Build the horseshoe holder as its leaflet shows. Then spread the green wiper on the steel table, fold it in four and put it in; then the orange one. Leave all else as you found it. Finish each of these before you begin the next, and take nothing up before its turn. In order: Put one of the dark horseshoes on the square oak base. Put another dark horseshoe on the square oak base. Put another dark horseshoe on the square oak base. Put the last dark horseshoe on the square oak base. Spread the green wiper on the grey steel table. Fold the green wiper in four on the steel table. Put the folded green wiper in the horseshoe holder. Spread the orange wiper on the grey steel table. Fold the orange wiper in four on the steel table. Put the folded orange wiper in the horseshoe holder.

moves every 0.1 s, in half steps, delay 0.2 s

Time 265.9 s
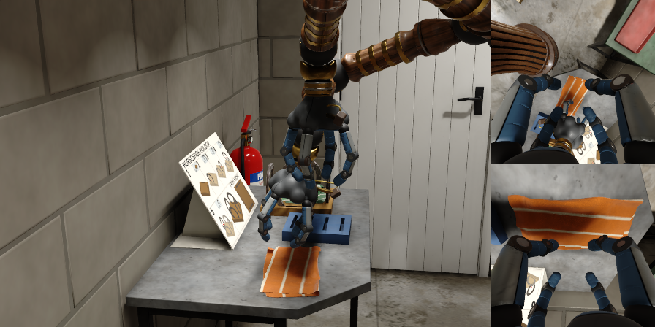C515 R520650608475597504423483439084t500448679i552500679m500552679r448500679e568555702 L538594556500600497452498413069t500545679i545500679m500456679r455500678e543481464

R503552503499500503500e509528490 L503494490
R501538502e506520494 L503494490e506508487
R503528501e504516494 L504494488e506522481
R503518501e502510495 L504494488e506526479
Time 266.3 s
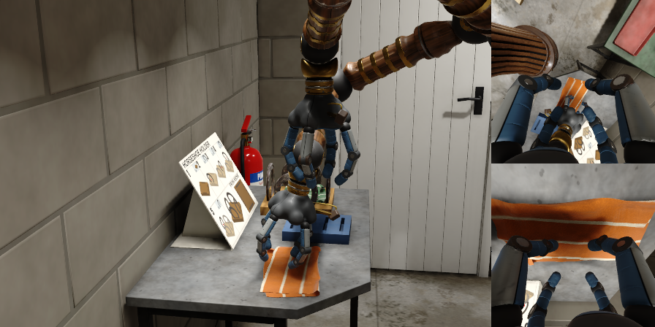C515 R519663607475597504422482440084t500448679i552500679m500552679r448500679e570563699 L538592553500600497452498413069t500545679i545500679m500456679r455500678e546480460

R503512501 L503494490e505526484
R503506501
hold
hold
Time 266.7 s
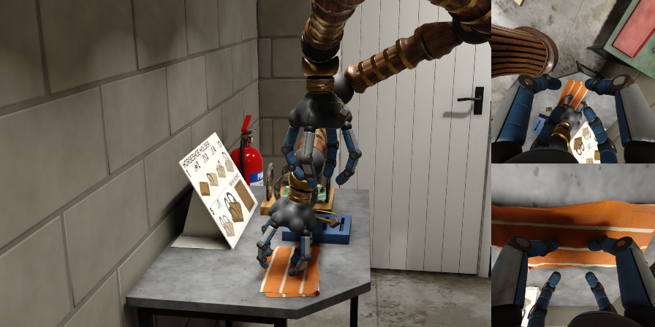C515 R519667607474597504422482440084t500448679i551500679m500552679r448500679e570565698 L538592550500600497452498412069t500545679i545500679m500456679r455500678e548484456

hold
hold
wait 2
L505498502
Ri501499500
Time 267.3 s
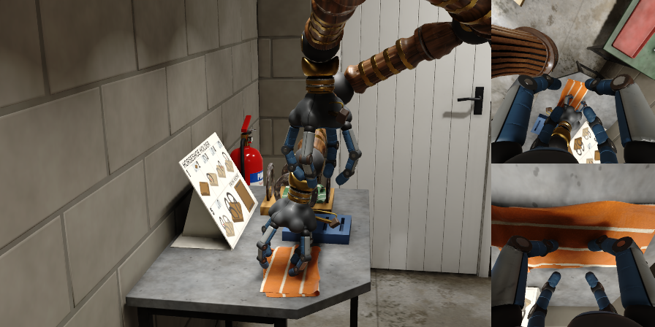C515 R519667607474597504422482440084t500448679i551500679m500552679r448500679e570565698 L538592550501600497452498412069t500545679i545500679m500456679r455500678e548485456

hold
hold
R503502501
R503504501
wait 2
R504504501t500504500i496500500m500495500r504500500
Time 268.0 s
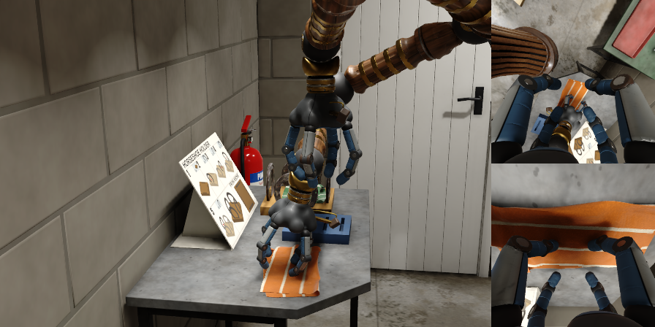C515 R519667607474597504422482440083t500449679i551500678m500552679r448500679e570565698 L538591550500600497452498412069t500545679i545500679m500456679r455500678e548485456

R508506499
R509506501t500504500i496500500r504500500
R507506502t500504500i496499500m500496500r504500500
R507506502m500496500r504500500
R508506499t500503501i497499501m500496500r504500500
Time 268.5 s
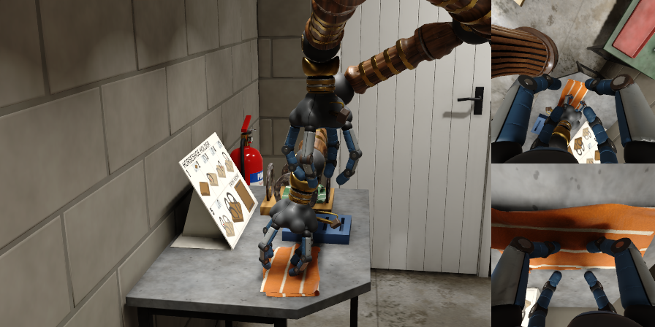C515 R520668607475597504422482440074t500454678i547501678m500547679r452500679e571566698 L538592550501600497452498412069t500545679i545500679m500456679r455500678e548485456

Rt500503501i497499501m500496500r504500500
R506504500t500503501i497499501m500496500r504500500
R509506501t500503501i497499501m500496500r504500500
Rt500504500i496499500m500496500r504500500
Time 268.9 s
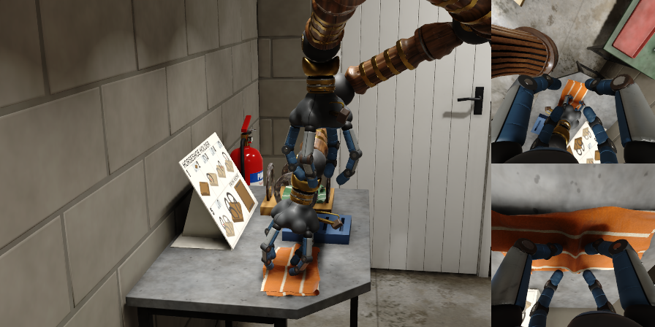C515 R521668607475597504422482440064t500459678i542501678m500543679r456500679e571566698 L538592550501600497452498412069t500545679i545500679m500456679r455500678e548485456

R507506502t500503501i497499501m500496500r504500500
R508506499t500503501i497499501m500496500r504500500
R508504499t500503501i497499501m500496500r504500500
Rt500503501i497499501m500496500r504500500
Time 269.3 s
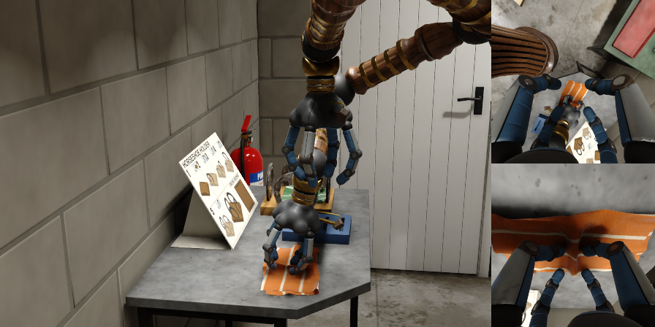C515 R522668607475597504422482440053t500465678i536501678m500538679r461500679e571567698 L538592550501600497452498412069t500545679i545500679m500456679r455500678e548485456

R507504502t500503501i497499501m500495500r504500500
R509504501t500504500i496499500m500495500r504500500
R508506499t500504500i496499500m500495500r504500500
R506504500t500504501i496499501m500495500r505500500
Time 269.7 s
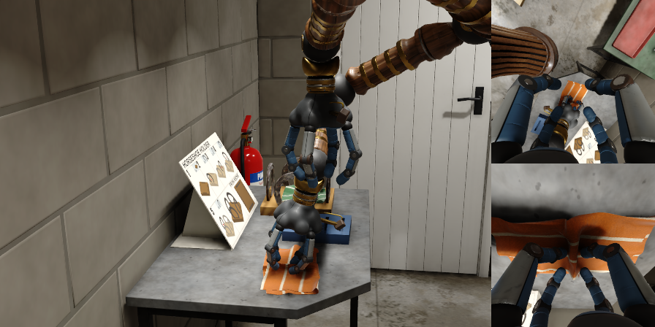C515 R523668607474597504422482440043t500471678i531501678m500534679r466500679e572567698 L538592550501600497452498412069t500545679i545500679m500456679r455500678e548485456

R506504500m500495500r505500500
R507504502t500503501i497498501m500495500r505500500
R507506502t500504500i496498500m500495500r505500500
R506506500t500504500i496498500m500495500r505500500
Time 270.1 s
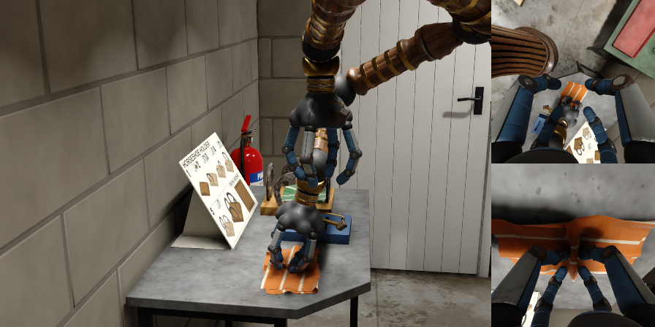C515 R524669607474597504422482440031t500477678i526502678m500528679r471500679e572567698 L538591550500600497452498412069t500545679i545500679m500456679r455500678e548485456

R506504500t500504501i496498501m500495500r505500500
R506504500t500503501i497498501m500495500r505500500
R507504502t500503501i497498501m500495500r505500500
R507504502t500504501i496498501m500494500r505500500
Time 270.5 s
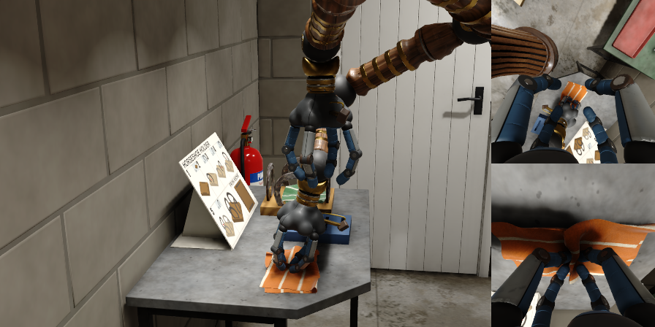C515 R525669606474597504422482440019t500483678i520502678m500522679r476500679e572568698 L538592550501600497452498412069t500545679i545500679m500456679r455500678e548485456

R506506500t500504501i496497501m500494500r506500500
R506506500t500505500i495497500m500494500r506500500
Rt500500499i494496500m500493499r507500499
Rt500499499i493495499m500491498r508501498
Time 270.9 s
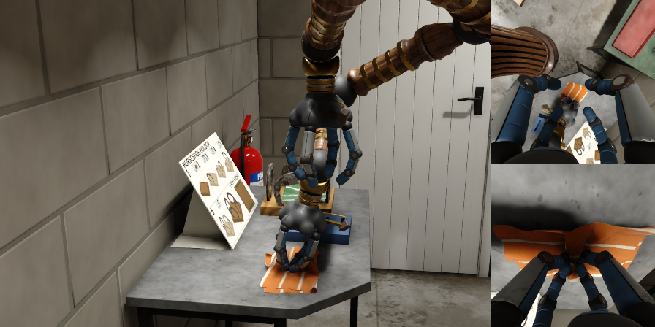C515 R526669606474597504422482440009t500488679i516504679m500517680r481500680e573568698 L538591550500600497452498412069t500545679i545500679m500456679r455500678e548485456

Ri496495499m500491498r508501498
Ri500496499m500496498r508501499
Rt500502499i495496498m500493496r506501497
Rt500507496i487497493m500485491r513502492
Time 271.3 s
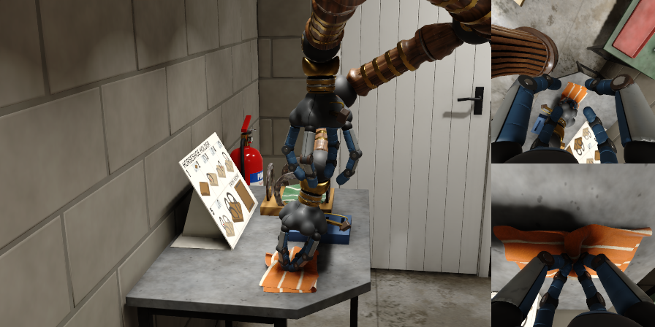C515 R526669606474597503423481440007t500487679i512504680m500513681r485499680e573568698 L538592550501600497452498412069t500545679i545500679m500456679r455500678e548485456

Rt500512494i481497490m500479488r518502488
Rt500513493i479496488m500477487r520502488
hold
hold
R503494503r519503488
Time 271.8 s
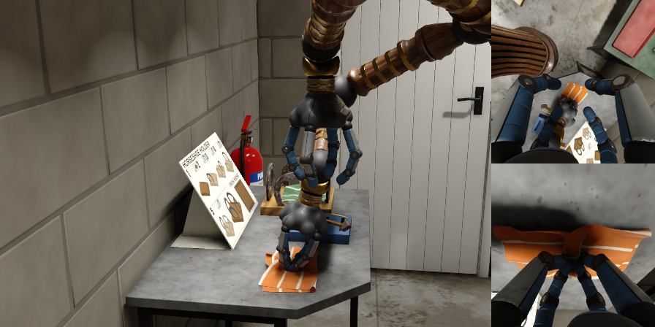C515 R526669606474597503423481440004t500488679i511504679m500512680r488497679e573568698 L538592550500600497452498412069t500545679i545500679m500456679r455500678e548485456

R503480503e492486503
R500462500499500496500e488476502
R501444497499500490500e484470503
R502430495498500482500e480462503
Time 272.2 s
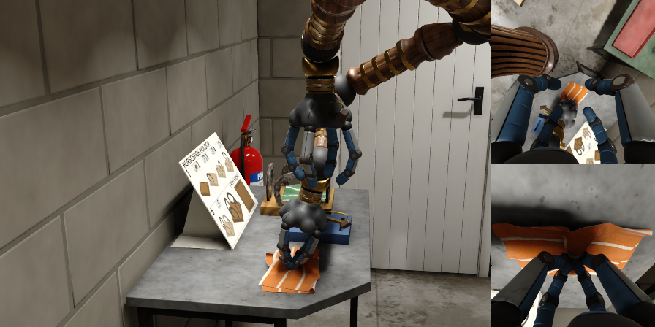C515 R526666606475597503422482440004t500488679i512503680m500512680r488497679e572567699 L538592550501600497452498412069t500545679i545500679m500456679r455500678e548485456

R503420490495500474500e476458498
R501416485494500470500
R497420480489500474500
R495426472480502486500
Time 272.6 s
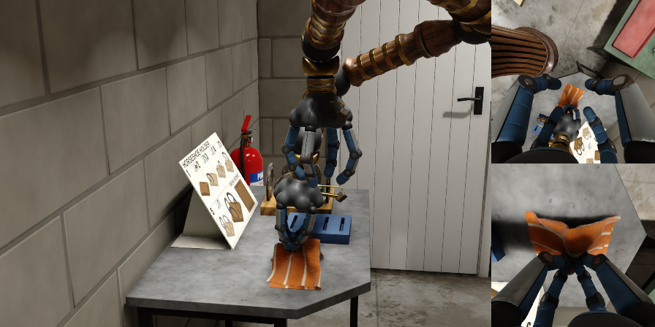C515 R527651604489599501420492440004t500488679i512503680m500511680r488497679e568559700 L538591550501600497452498412069t500545679i545500679m500456679r455500678e548484456

R495432466472506499500e514498523
R496434463470506504500
R495438460468506507500
R493458454468506507500
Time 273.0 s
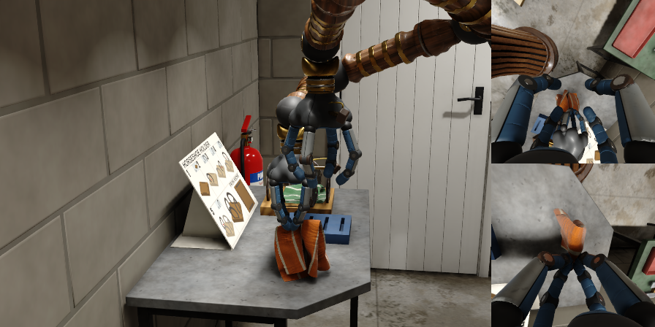C515 R525635597497599485418489443004t500488679i512503680m500511680r488497679e568555702 L538592550501600497452498412069t500545679i545500679m500456679r455500678e548485456

R492482452470504506500
R493508460476502504500
R496524470482500504500
R499518485491500503500
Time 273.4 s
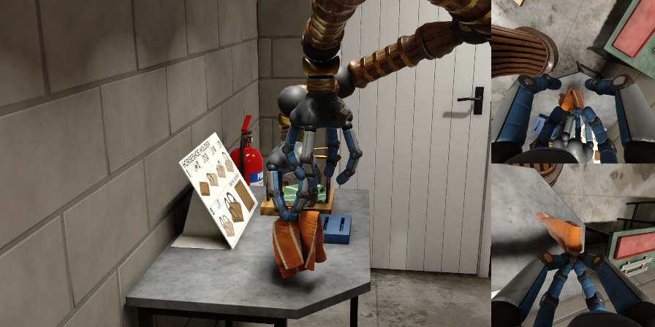C515 R523627586492593464417474450004t500488679i512503680m500511680r488497679e573561705 L538591550500600497452498412069t500545679i545500679m500456679r455500678e548485456

R501506497
hold
hold
hold
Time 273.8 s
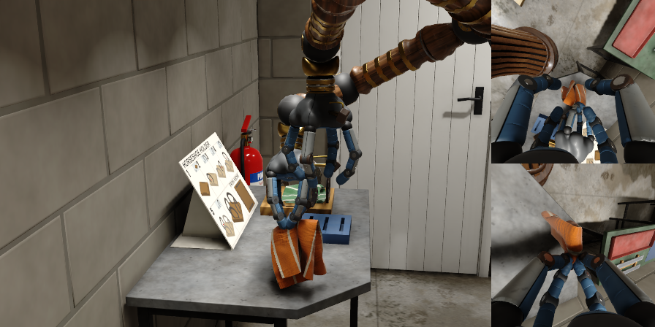C515 R522631583491591459418470452004t500488679i512503680m500511680r488497679e576567705 L538592550501600497452498412069t500545679i545500679m500456679r455500678e548485456

hold
R503500503
hold
R503498503
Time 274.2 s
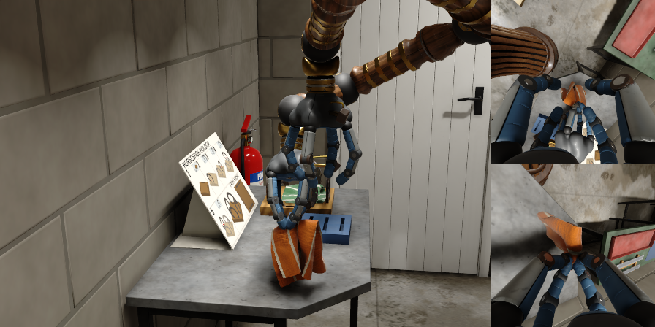C515 R522631583491591459418470452004t500488679i512503680m500511680r488497679e576567705 L538592550501600497452498412069t500545679i545500679m500456679r455500678e548485456

hold
hold
hold
hold
